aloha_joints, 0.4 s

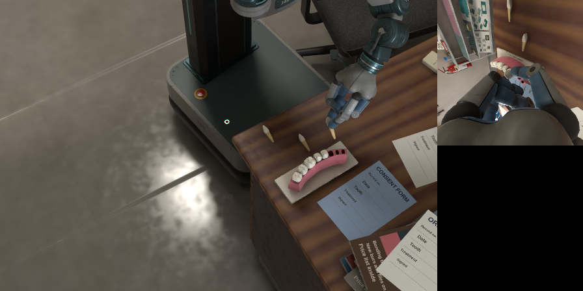R joints 52 -83 43 103 55 40 -48, 537 -169 124, 8 -69 -72, 73 53 -43, 0, tips 0 22 128, 15 0 159, 0 -18 96, -16 0 159. Torso joints 577. Base. Camera 1132 -944 1737, -39 27 -88, 62 78 -3
[0.906, -1.448, 0.755, 1.803, 0.963, 0.692, -0.836, 0.00, 0.000, 0.022, 0.128, 0.015, 0.000, 0.159, 0.000, -0.018, 0.096, -0.016, 0.000, 0.159, 0.577, 0.000, 0.000, 0.000]

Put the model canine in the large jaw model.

[0.671, -1.096, 0.864, 1.600, 1.103, 0.819, -1.331, 0.00, 0.000, 0.029, 0.121, 0.002, 0.000, 0.152, 0.000, -0.023, 0.096, -0.004, 0.000, 0.153, 0.577, 0.000, 0.000, 0.000]
